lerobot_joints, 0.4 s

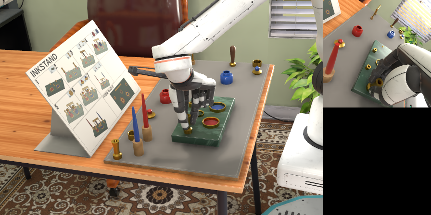R joints -40 9 112 -60 101 107, 447 170 821, 1 0 -100, 5 -100 0, 5, tips 21 52 176, 34 76 178, 9 80 178, -14 58 81, -31 59 73. Torso joints 322. Camera -7 1199 1513, 40 -77 -50, -91 -41 -8
{"j1.pos": -40.2, "j2.pos": 9.0, "j3.pos": 112.3, "j4.pos": -60.1, "j5.pos": 100.7, "j6.pos": 106.5, "grip.pos": 4, "thumb_x.pos": 20.5, "thumb_y.pos": 51.5, "thumb_z.pos": 176.2, "index_x.pos": 34.1, "index_y.pos": 76.0, "index_z.pos": 177.5, "middle_x.pos": 8.7, "middle_y.pos": 79.8, "middle_z.pos": 178.0, "ring_x.pos": -14.2, "ring_y.pos": 58.4, "ring_z.pos": 80.8, "little_x.pos": -30.5, "little_y.pos": 58.6, "little_z.pos": 73.3, "t1.pos": 322.4}

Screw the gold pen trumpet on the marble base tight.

{"j1.pos": -30.3, "j2.pos": 20.5, "j3.pos": 96.8, "j4.pos": -49.6, "j5.pos": 122.2, "j6.pos": 126.8, "grip.pos": 0, "thumb_x.pos": 22.2, "thumb_y.pos": 60.0, "thumb_z.pos": 174.0, "index_x.pos": 32.7, "index_y.pos": 71.0, "index_z.pos": 175.6, "middle_x.pos": 8.3, "middle_y.pos": 73.8, "middle_z.pos": 175.1, "ring_x.pos": -14.3, "ring_y.pos": 59.5, "ring_z.pos": 79.8, "little_x.pos": -29.8, "little_y.pos": 58.5, "little_z.pos": 73.0, "t1.pos": 322.5}
